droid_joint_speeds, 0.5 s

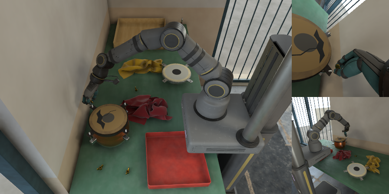R joints 22 43 12 82 37 37 -97, 610 -37 185, 15 -12 -98, 61 79 0, 5, tips 13 30 104, 18 45 105, 4 49 105. Torso joints 587. Base. Camera 338 648 945, 1 -69 -73, -100 -2 0

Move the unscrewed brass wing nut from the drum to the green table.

[0.12, -0.02, -0.03, -0.07, -0.01, 0.18, 0.00, 1.00, 0.000, 0.000, 0.000, 0.000, 0.000, 0.000, 0.000, 0.000, 0.000, 0.000, 0.000, 0.000, 0.000]
